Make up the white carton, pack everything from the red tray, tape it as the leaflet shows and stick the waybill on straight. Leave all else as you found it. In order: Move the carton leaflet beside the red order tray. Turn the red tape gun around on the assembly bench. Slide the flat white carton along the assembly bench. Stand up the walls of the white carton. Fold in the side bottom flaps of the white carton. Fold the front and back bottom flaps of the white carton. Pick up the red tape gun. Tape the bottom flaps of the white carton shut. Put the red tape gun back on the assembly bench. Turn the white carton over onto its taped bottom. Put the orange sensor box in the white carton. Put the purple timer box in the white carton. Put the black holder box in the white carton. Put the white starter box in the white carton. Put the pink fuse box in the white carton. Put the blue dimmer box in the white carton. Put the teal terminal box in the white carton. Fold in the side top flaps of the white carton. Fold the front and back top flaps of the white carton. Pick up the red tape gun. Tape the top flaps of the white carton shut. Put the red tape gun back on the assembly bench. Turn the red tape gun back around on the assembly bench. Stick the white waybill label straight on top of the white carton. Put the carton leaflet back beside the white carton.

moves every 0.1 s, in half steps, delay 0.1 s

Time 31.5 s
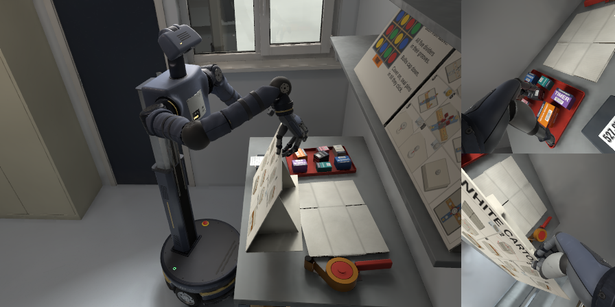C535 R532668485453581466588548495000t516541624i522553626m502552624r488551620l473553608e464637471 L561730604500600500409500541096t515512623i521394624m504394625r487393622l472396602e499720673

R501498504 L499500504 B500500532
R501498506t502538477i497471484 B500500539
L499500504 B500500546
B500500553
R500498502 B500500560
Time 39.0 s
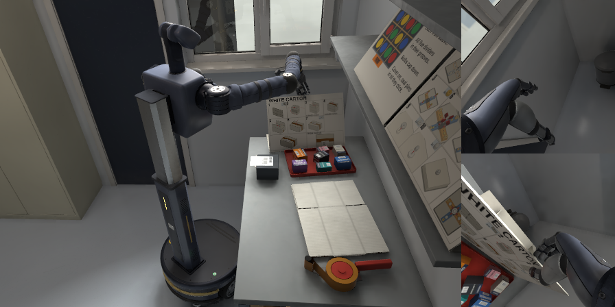C535 R585708669539574446498559580039t515519624i521573625m505573625r488572621l472573610e552656600 L456730728500600500432500427096t515512623i521394624m504394625r487393622l472396602e372720692

Rm499511500r500513500l501513499
Rr500507500l501506499
hold
Rm500501500l500501500
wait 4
R500498500
hold
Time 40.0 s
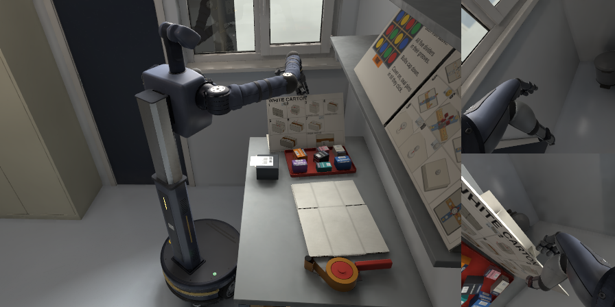C535 R585707669539574446498559580060t515509624i521584625m504584625r488584621l473587609e552656600 L456730728500600500432500427096t515512623i521394624m504394625r487393622l472396602e372720692

hold
hold
R500498502
R499490506
R499484508
R499488506
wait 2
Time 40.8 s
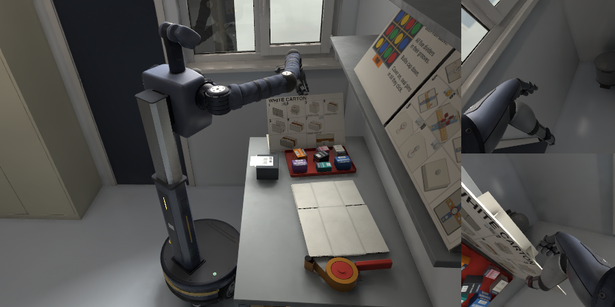C535 R585705671539574446499559581060t515509624i521584625m504584625r488584621l473587609e551655602 L456730728500600500432500427096t515512623i521394624m504394625r487393622l472396602e372720692

hold
hold
hold
R500500500
R502500500
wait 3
R498470516t500492500i500509500m500508500r500509500l500505499 L513450494479494493500
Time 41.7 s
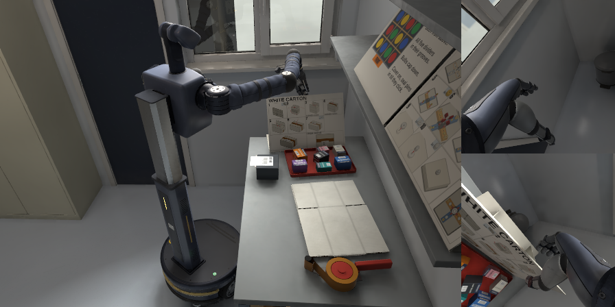C535 R586705671539574446498559581060t515509624i521584625m504584625r488584621l473587609e551655602 L456730728500600500432500427096t515512623i521394624m504394625r487393622l472396602e372720692

R497442522502500500500t500484500i500517500m500517500r500517500l500511496 L528400485457488486500
R498434488509498507500t500480498i500518499m500521500r500520500l500514495 L534378484449484485500e575452574
R498448435516496514500t500486498l499512494 L535380482447482487500e545422588
R500464391522496517500i500506499l500506497 L529378482447476491500e529406588
R497484370524498519500r500502500l500503499 L525380479446472495500e525404576
